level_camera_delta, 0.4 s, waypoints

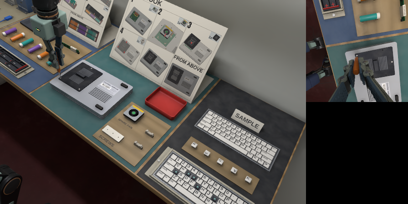R -283 630 755, -1 100 -1, 52 1 86, 11. Base. Camera 739, 7 73 68, 100 -9 0

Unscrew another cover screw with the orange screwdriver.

R501504503500390500495 B500500500
